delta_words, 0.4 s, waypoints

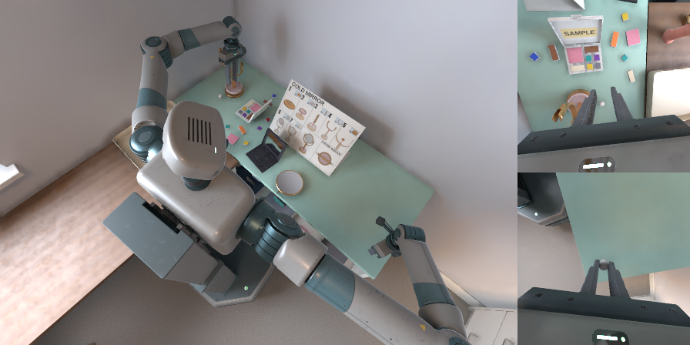R 480 1039 164, 0 100 0, 90 0 45, 21. L -141 911 997, -9 99 -15, -64 -17 -75, 35. Base. Camera 1110, 0 89 45, 100 0 0

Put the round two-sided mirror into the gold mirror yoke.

R down 1 tipaway 0 close 12 L right 70 down 20 near 110 tipnear 13 ccw 45 B500500500
